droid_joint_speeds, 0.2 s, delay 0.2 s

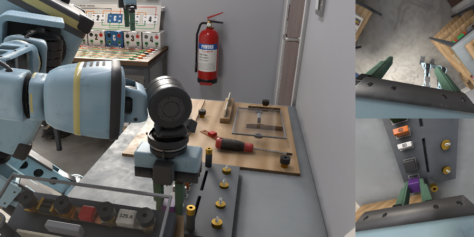R joints 110 112 -85 103 -87 84 -67, 280 -649 857, 0 0 -100, 85 -52 1, 25. L joints 13 120 34 113 121 -90 37, 418 369 1046, 0 0 -100, 0 -100 0, 110. Torso joints 343. Base. Camera 128 -1147 1255, 29 87 -39, 95 -32 0

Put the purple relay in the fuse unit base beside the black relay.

[-0.04, -0.01, -0.10, -0.02, -0.01, -0.14, -0.01, 1.00, 0.00, 0.01, 0.01, 0.00, 0.01, 0.00, 0.01, 0.00, 0.000, 0.000, 0.000, 0.00]
